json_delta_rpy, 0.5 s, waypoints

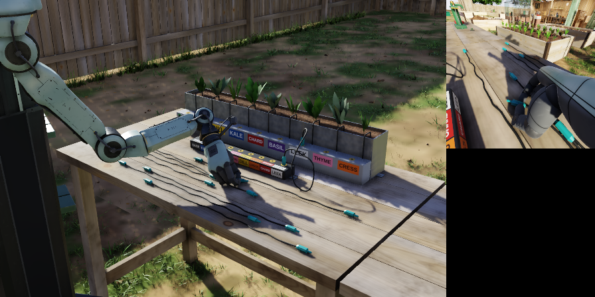R 467 508 -1, 43 30 -85, 57 -82 0, 1, tips 23 40 128, 25 66 131, 8 54 76, -14 52 68. Base. Camera 1475 -635 760, -63 67 -38, 73 68 -3

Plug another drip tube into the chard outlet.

{"arm": {"position": {"x": -0.3, "y": 0.1, "z": -2.5}, "rotation": {"roll": -0.4, "pitch": 0.3, "yaw": 0.1}, "grip": 0.00, "thumb": {"thumb_x": 0.0, "thumb_y": 11.0, "thumb_z": -4.1}, "index": {"index_x": 2.5, "index_y": -11.0, "index_z": -6.1}, "middle": {"middle_x": 0.0, "middle_y": -0.2, "middle_z": 0.0}, "ring": {"ring_x": 0.0, "ring_y": 0.1, "ring_z": 0.0}}, "base": {"forward": 0.1, "left": 0.0, "turn_left": 0.0}}
